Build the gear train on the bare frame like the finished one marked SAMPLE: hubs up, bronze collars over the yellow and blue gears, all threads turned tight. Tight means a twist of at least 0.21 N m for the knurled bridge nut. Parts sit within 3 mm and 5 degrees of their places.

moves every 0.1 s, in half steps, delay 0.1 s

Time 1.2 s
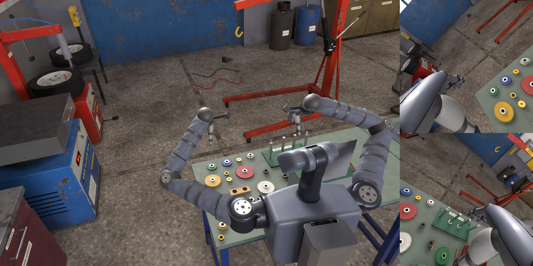C536 R591704528500600500489500599096t515488623i521606624m504606625r487607622l472604602e669685491 L487713532500600500511500401096t515512623i521394624m504394625r487393622l472396602e445709457

hold
R500496500 L500496500
R500486500e500486500 L500486500e500486500
R500470500e500470500 L500470500e500470500
R500458498e500458500 L500458498e500458500
R502448498e498454500 L502448498e502454502
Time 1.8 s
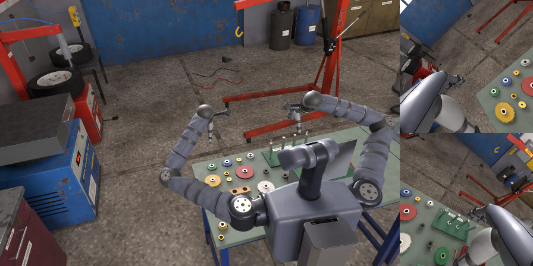C536 R591700529500600500489500599096t515488623i521606624m504606625r487607622l472604602e669682491 L487708532500600500511500401096t515512623i521394624m504394625r487393622l472396602e446706457

R500446498e498452498 L502446500e503452504
R500456500e500458500 L500456500e500458502
R500460500e500460500 L500460500e500460500
R500462500e502462500 L500462500e500460498
R500462500e500462500 L500462500e500462500
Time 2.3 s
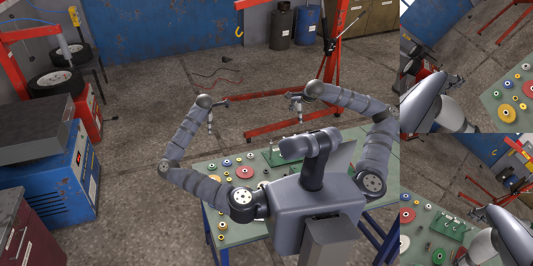C536 R591687528500600500489500599096t515488623i521606624m504606625r487607622l472604602e668670491 L487695532500600500511500401096t515512623i521394624m504394625r487393622l472396602e446693457

R500462500e500462500 L500462500e500462500
R500464500e500462500 L500464500e500462500
R500462500e500462500 L500462500e500462500
R502462500e500462500 L500462500e500462500
R500464500e502462500 L500462500e500462500
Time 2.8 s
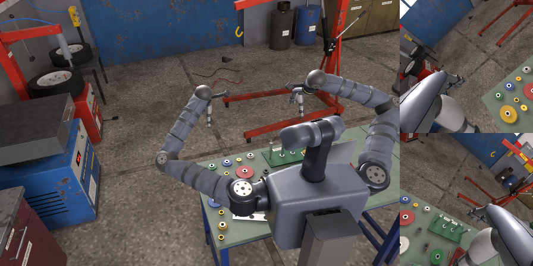C536 R591677528500600500489500599096t515488623i521606624m504606625r487607622l472604602e668660491 L487685532500600500511500401096t515512623i521394624m504394625r487393622l472396602e446683457

R500472500e504466501 L500472498e497466496
R500484500e502480502 L500486498e497480496
Le497494496
R500500500
L500498502
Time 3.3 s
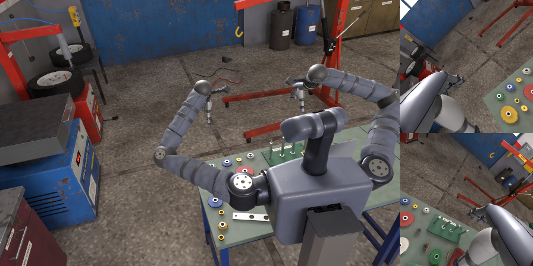C536 R591672528500600500489500599096t515488623i521606624m504606625r487607622l472604602e669653491 L487680532500600500511500401096t515512623i521394624m504394625r487393622l472396602e445676457

hold
hold
B500500502
B499500505
B498500510
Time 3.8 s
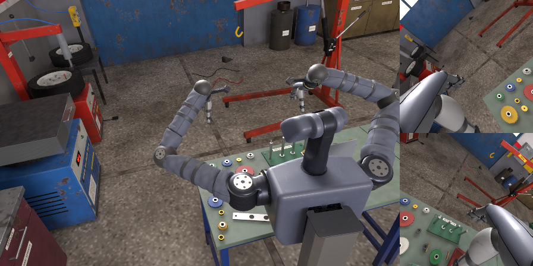C536 R591672528500600500488500599096t515488623i521606624m504606625r487607622l472604602e669653491 L487680532500600500512500401096t515512623i521394624m504394625r487393622l472396602e445676457

B498500516
B498500521
R498500498 B497500525
L498500498 B495500530
B495500535
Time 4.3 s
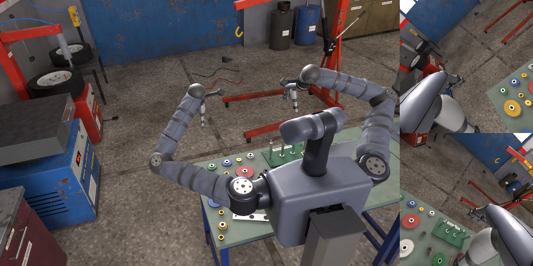C536 R582672528500600500481500598096t515488623i521606624m504606625r487607622l472604602e663653496 L478680524500600500519500402096t515512623i521394624m504394625r487393622l472396602e442676447

L499498496 B495500539
B494500543
B493500547
B492500552
R498498498 B492500556
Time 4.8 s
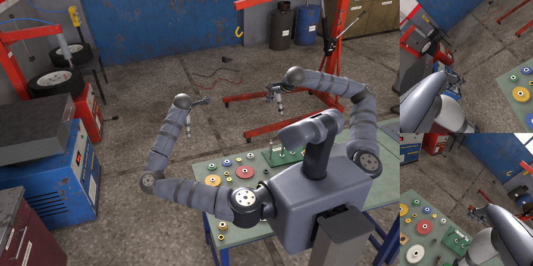C536 R562672525500600500466500594096t515488623i521606624m504606625r487607622l472604602e648653505 L460680503500600500534500406096t515512623i521394624m504394625r487393622l472396602e438676424

L499498496 B492500559
B491500563
L500500498 B490499566
B490499570
B490499572
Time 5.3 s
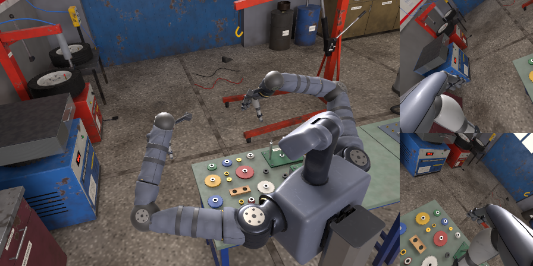C536 R535672514500600500445500583096t515488623i521606624m504606625r487607622l472604602e624653515 L441680469500600500555500417096t515512623i521394624m504394625r487393622l472396602e437676388

B489499574
B489499577
B489499580
B488499581
B488499583
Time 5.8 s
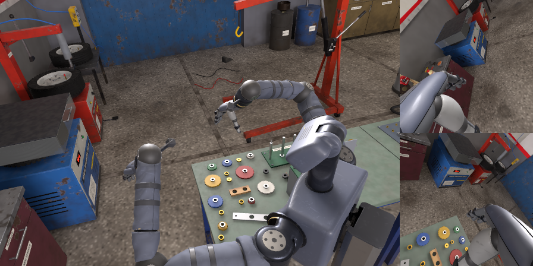C536 R506672492500600500423500564096t515488623i521606624m504606625r487607622l472604602e592653519 L429680423500600500577500436096t515512623i521394624m504394625r487393622l472396602e449676344

L502498498 B488499584
B488499586
B488499586
B488499587
B487499587
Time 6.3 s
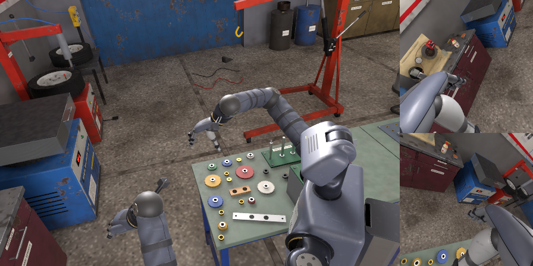C536 R483672460500600500407500537096t515488623i521606624m504606625r487607622l472604602e556653512 L431680369500600500593500463096t515512623i521394624m504394625r487393622l472396602e475676302

R502500500 B487499588
B488499588
B488499587
B488499585
B488499584
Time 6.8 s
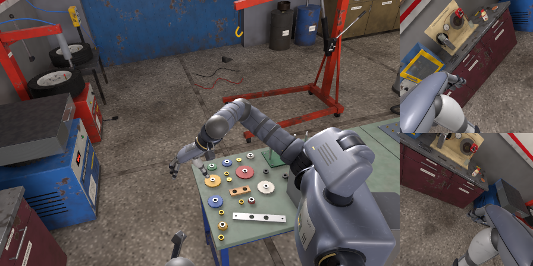C536 R471672421500600500400500504096t515488623i521606624m504606625r487607622l472604602e523653494 L452680318500600500600500496096t515512623i521394624m504394625r487393622l472396602e515676269

B488499583
B488499582
B489499580
B489499577
B489499574
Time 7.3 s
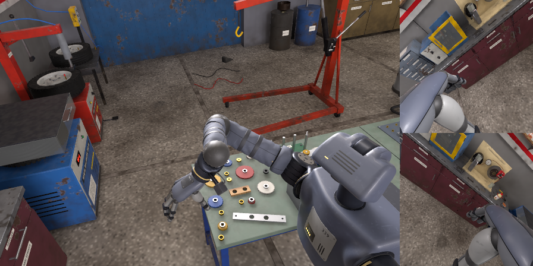C536 R472672383500600500404500474096t515488623i521606624m504606625r487607622l472604602e499653468 L485680279500600500596500526096t515512623i521394624m504394625r487393622l472396602e561676251

B490499572
B490499570
B490499566
L500500502 B491499562
B492499559
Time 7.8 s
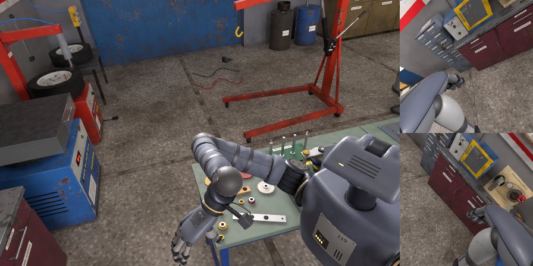C536 R482672352500600500414500449096t515488623i521606624m504606625r487607622l472604602e486653440 L522680255500600500586500551096t515512623i521394624m504394625r487393622l472396602e603676248

R498500502 B492499556
B493499552
L498500502 B494499547
B494499543
R498500502 B494499539
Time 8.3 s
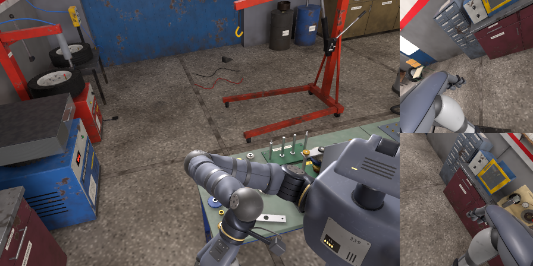C536 R495672331500600500425500433096t515488623i521606624m504606625r487607622l472604602e480653417 L552680244500600500574500567096t515512623i521394624m504394625r487393622l472396602e635676253

B495499535
L498498502 B496499530
B497499525
B497499520
B498499516
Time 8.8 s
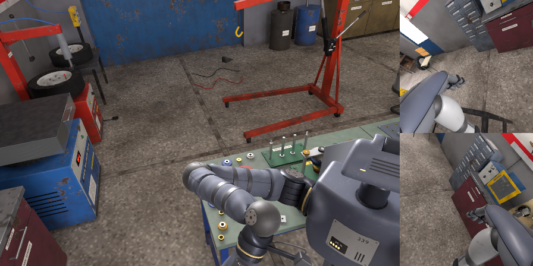C536 R504672320500600500434500425096t515488623i521606624m504606625r487607622l472604602e480653403 L571680240500600500566500575096t515512623i521394624m504394625r487393622l472396602e653676259

R498500502 L498500500 B498499511
B499499506
B501499501
B504499497
B507499493
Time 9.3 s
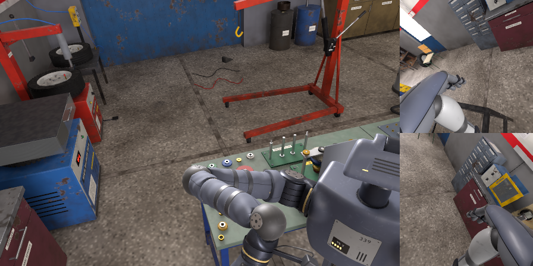C536 R506672318500600500436500423096t515488623i521606624m504606625r487607622l472604602e480653400 L575680240500600500564500577096t515512623i521394624m504394625r487393622l472396602e658676261

B511499489
B516499486
B520499483
B524499480
L496500499 B528499477
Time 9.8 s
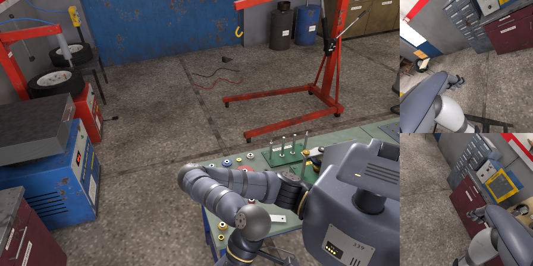C536 R496672319500600500431500428096t515488623i521606624m504606625r487607622l472604602e476653402 L560680236500600500569500572096t515512623i521394624m504394625r487393622l472396602e646676254

R496500501 B532499473
B535499469
B539499465
L496500501 B542499462
B545499457
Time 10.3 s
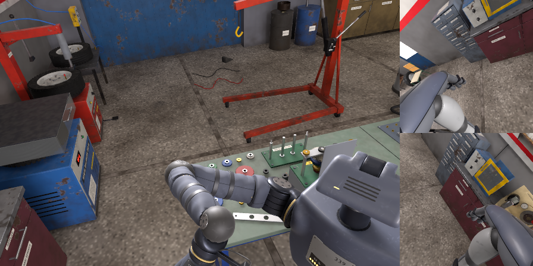C536 R474672321500600500422500438096t515488623i521606624m504606625r487607622l472604602e466653406 L526680231500600500578500562096t515512623i521394624m504394625r487393622l472396602e615676237

B549498452
B552498448
R496502503 B554498446
L496500503 B557498443
B560497439
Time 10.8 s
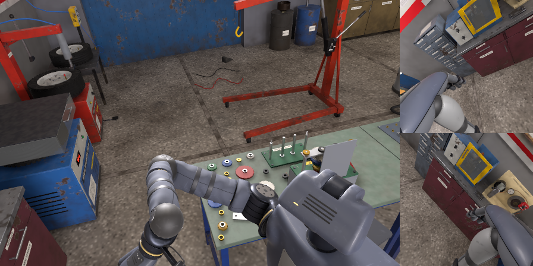C536 R443672330500600500411500454096t515488623i521606624m504606625r487607622l472604602e452653415 L476680231500600500589500546096t515512623i521394624m504394625r487393622l472396602e566676220

R498500502 B562497435
B564496433
L497500505 B566496431
B568496430
B569496429
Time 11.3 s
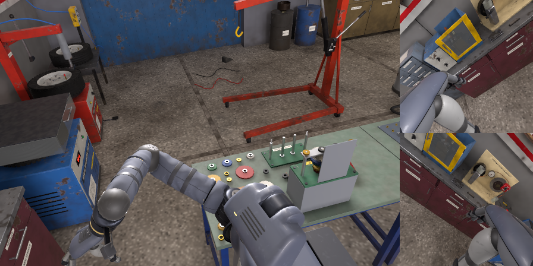C536 R407672350500600500402500478096t515488623i521606624m504606625r487607622l472604602e437653429 L414680246500600500598500522096t515512623i521394624m504394625r487393622l472396602e500676213

B571495426
B572495424
B572495425
B572495425
B573494424
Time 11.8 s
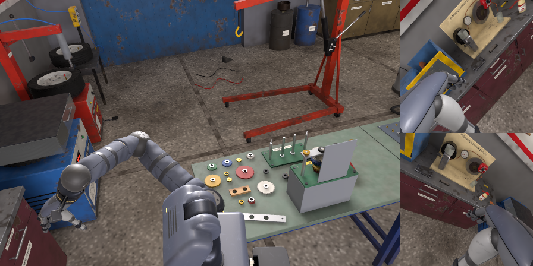C536 R374672382500600500400500506096t515488623i521606624m504606625r487607622l472604602e426653450 L352680280500600500600500494096t515512623i521394624m504394625r487393622l472396602e426676224

B574494424
B573494426
B572494427
B572494427
B571495429
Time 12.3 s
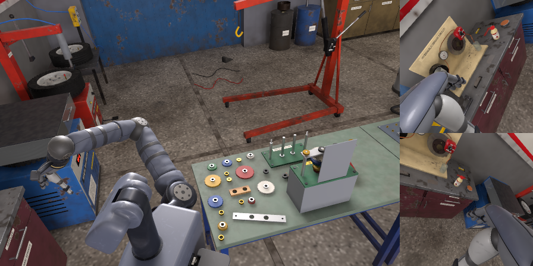C536 R352672423500600500406500535096t515488623i521606624m504606625r487607622l472604602e421653473 L301680332500600500594500465096t515512623i521394624m504394625r487393622l472396602e356676257

B570495431
B569495431
B567495433
B565496436
B563496438
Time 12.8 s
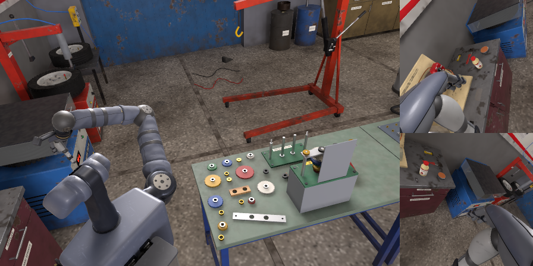C536 R342672467500600500419500559096t515488623i521606624m504606625r487607622l472604602e422653496 L269680393500600500581500441096t515512623i521394624m504394625r487393622l472396602e300676306

B561496439
B559496442
B556497446
B553497449
B550497451
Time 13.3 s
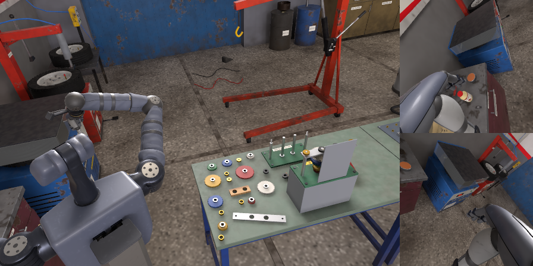C536 R344672505500600500435500576096t515488623i521606624m504606625r487607622l472604602e429653515 L255680450500600500565500424096t515512623i521394624m504394625r487393622l472396602e265676360

B547498455
L504498497 B544498459
L501498496 B541498461
B537499465
B533499470
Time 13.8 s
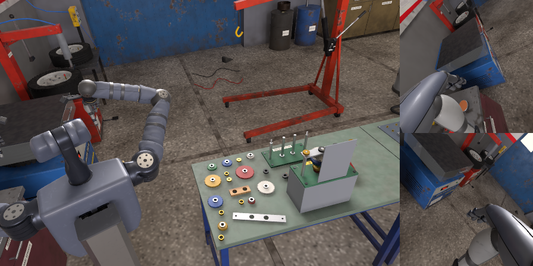C536 R351672533500600500450500587096t515488623i521606624m504606625r487607622l472604602e437653528 L254680495500600500550500413096t515512623i521394624m504394625r487393622l472396602e247676406

R499498496 B530499473
B526500476
B522500481
B518500483
L499498494 B514500486
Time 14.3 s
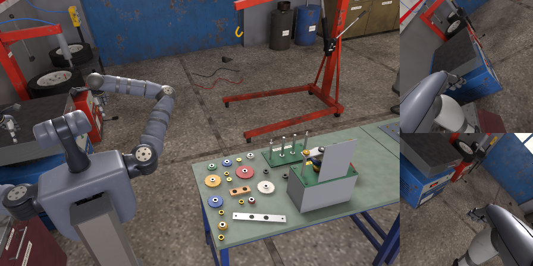C536 R357672549500600500459500591096t515488623i521606624m504606625r487607622l472604602e442653536 L257680521500600500541500409096t515512623i521394624m504394625r487393622l472396602e240676435

B510500490
B506500493
hold
B502500497
B506500496
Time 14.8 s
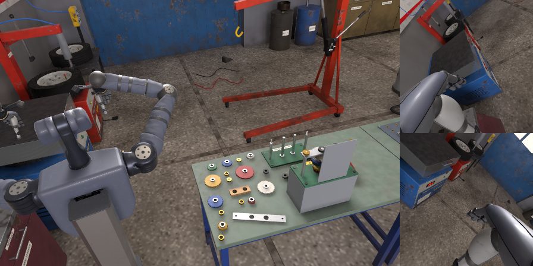C536 R358672553500600500461500592096t515488623i521606624m504606625r487607622l472604602e443653539 L257680527500600500539500408096t515512623i521394624m504394625r487393622l472396602e239676443

R500500500 B511500494
B515500494
B519500494
B524500493
B528500492
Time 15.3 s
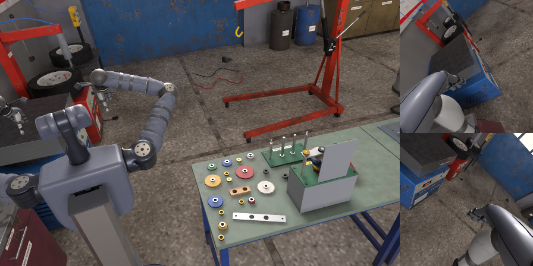C536 R359672560500600500464500593096t515488623i521606624m504606625r487607622l472604602e443653543 L257680537500600500537500407096t515512623i521394624m504394625r487393622l472396602e237676452

B531500491
B535500489
B539500487
B543500485
B546500483
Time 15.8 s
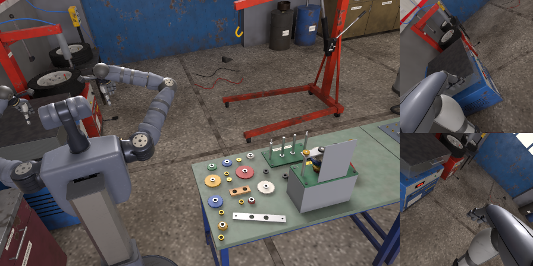C536 R358672578500600500468500595096t515488623i521606624m504606625r487607622l472604602e442653557 L255680559500600500533500405096t515512623i521394624m504394625r487393622l472396602e231676474

B549499481
B552499479
L502500502 B555499480
B558499480
B561499478
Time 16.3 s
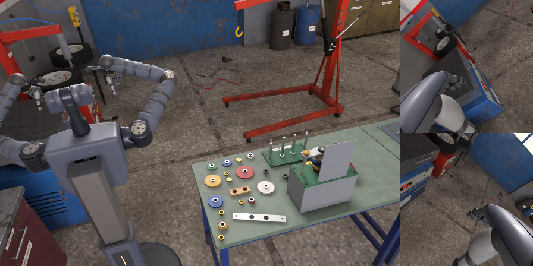C536 R359672605500600500475500597096t515488623i521606624m504606625r487607622l472604602e441653577 L255680594500600500526500403096t515512623i521394624m504394625r487393622l472396602e225676510

B563499476
B565499476
L502500502 B567498475
B568498474
B570498475
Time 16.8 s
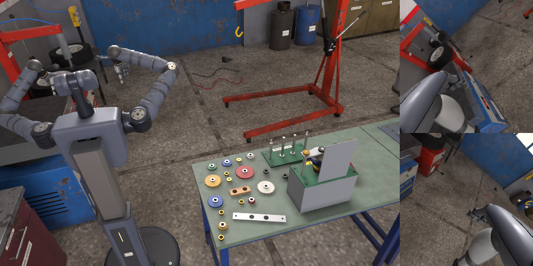C536 R363672639500600500484500599096t515488623i521606624m504606625r487607622l472604602e442653603 L259680638500600500516500401096t515512623i521394624m504394625r487393622l472396602e221676556

B571498475
B572498474
B573498474
B573498474
B573498474
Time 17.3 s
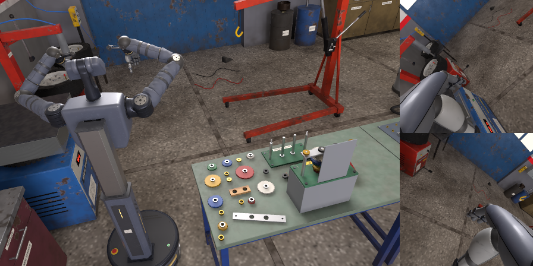C536 R371672676500600500494500600096t515488623i521606624m504606625r487607622l472604602e446653632 L267680685500600500507500400096t515512623i521394624m504394625r487393622l472396602e222676607

B573498474
B573498474
R502500500 B573498474
B572498474
B571498474
